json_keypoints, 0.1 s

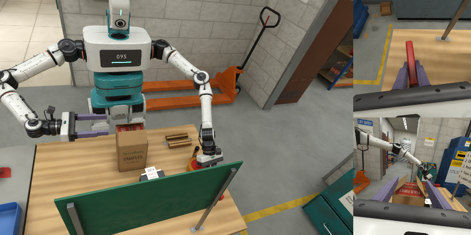R 463 -126 1092, 5 100 -6, 100 -5 -1, 84. L 754 338 860, 64 2 -77, 12 -99 7, 22. Base. Camera 1149 -168 1793, -65 36 -67, 34 93 17
{"right": {"points": [456.3, -245.9, 1098.9, 410.7, -123.5, 1092.3, 514.6, -129.1, 1091.2]}, "left": {"points": [676.7, 335.0, 951.9, 756.0, 317.0, 861.3, 751.0, 358.3, 858.2]}, "base": [0.0, 0.0, 0.000]}

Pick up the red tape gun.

{"right": {"points": [456.0, -246.0, 1099.0, 410.4, -123.5, 1092.3, 514.4, -129.1, 1091.3]}, "left": {"points": [669.7, 337.3, 972.1, 747.0, 313.8, 882.9, 744.3, 332.9, 877.6]}, "base": [0.1, 0.0, 0.000]}
